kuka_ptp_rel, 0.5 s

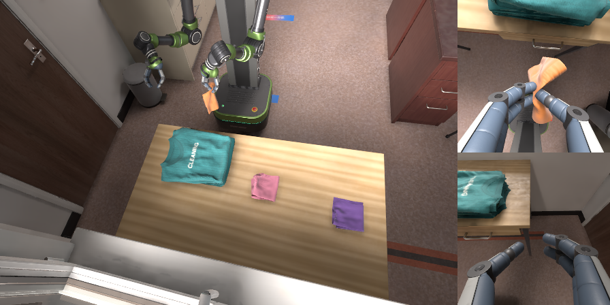R joints 32 2 123 57 -102 60, 544 -342 943, 74 -1 -67, 4 -100 7, 30, tips 0 -24 145, 12 23 146, -12 23 146. L joints -20 21 112 35 -105 124, 538 -4 954, 17 0 -99, -1 -100 0, 0, tips 0 11 145, 12 -4 147, -12 -4 147. Torso joints 568. Base. Camera 1382 398 2022, -41 -20 -89, -22 97 -11

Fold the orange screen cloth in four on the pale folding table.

R: GRIP(30.2)
